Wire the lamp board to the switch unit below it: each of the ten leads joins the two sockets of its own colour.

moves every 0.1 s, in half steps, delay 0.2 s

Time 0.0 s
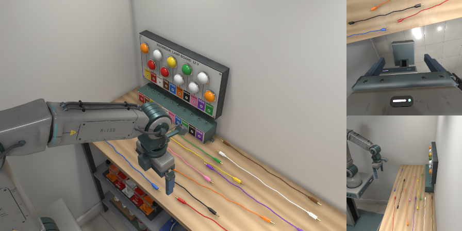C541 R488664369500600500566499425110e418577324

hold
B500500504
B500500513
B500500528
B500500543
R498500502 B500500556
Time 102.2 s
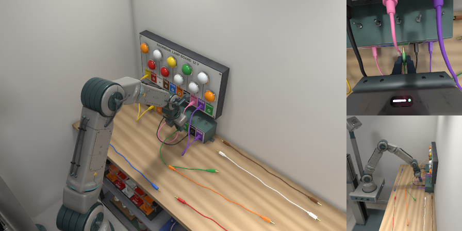C541 R508721477524594524574498433012e449617405

R500510500
hold
hold
hold
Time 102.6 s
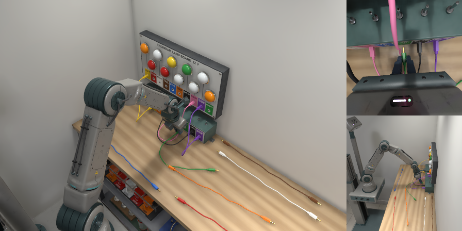C541 R507727478524594525574498433012e450619408

hold
R502500502500498500500
R505500505
R507500508
R508498510
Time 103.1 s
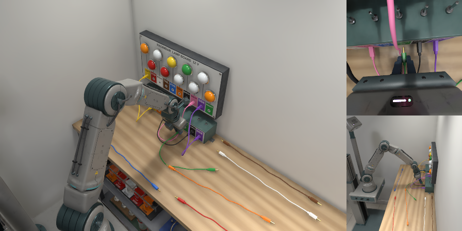C541 R508727478524594525574498433012e451619408

R508498510
R508500510
R508500510
R510498510
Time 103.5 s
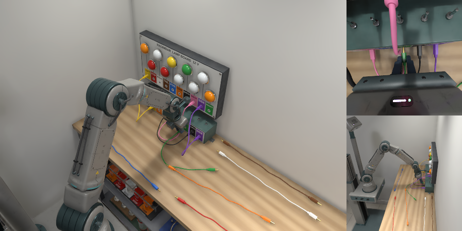C541 R509727480524594525575498433012e452620409

R511498508502500498500
R512498511
R512498511505502497500
R514498513505502495500
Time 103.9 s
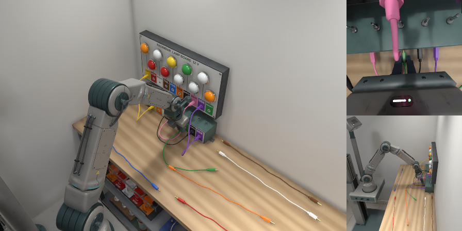C541 R510727482524594524575498434012e453621410

R516496513507500495500
R518496514507500495500
R518494514507500495500
R521494517508502493500
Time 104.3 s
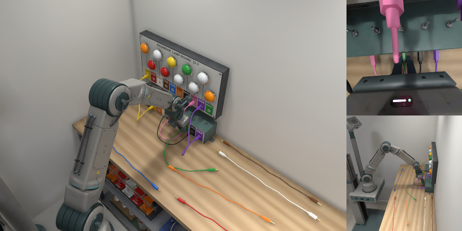C541 R512727483525593526575499433012e453621411

hold
R518494514
R514494511505500495500
R512496509503500496500
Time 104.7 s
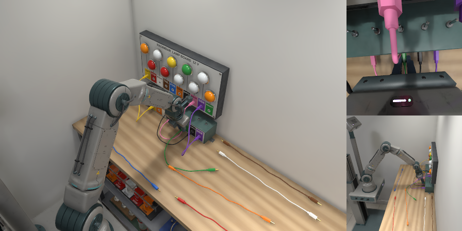C541 R512727483525593526574499433012e454622411

R509496506
R505496503500500498500
R504496501
R500498498500500500500
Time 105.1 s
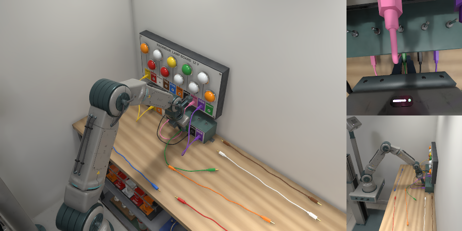C541 R512727483525593526575499433012e453621411

R498498498500500502500
hold
hold
hold
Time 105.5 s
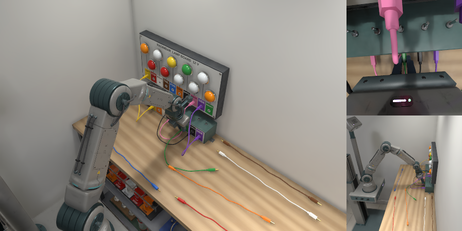C541 R512727483524593526575499434012e453621410

R499498496498500500515
hold
hold
R500500500
R500500500
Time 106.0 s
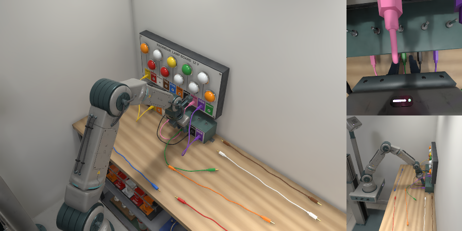C541 R511727482524594525575499434027e453621410

R493482492
R485454483
R479420473502500498500
R480394469
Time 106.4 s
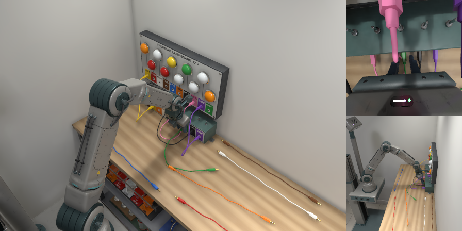C541 R511727482524594525575499434027e453620410

R487380465503506496500
R496376460505516495500
R511390449508524493500
R529410432506530491500
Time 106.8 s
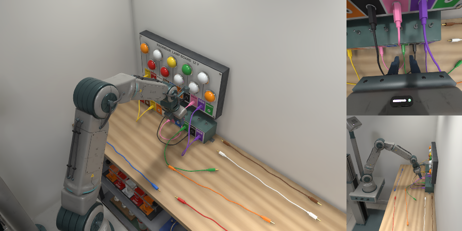C541 R507706476526593526574499432027e446612397

R551446415506538491500
R565478403506544489500
R576510400506548489500
R582528403504548489500
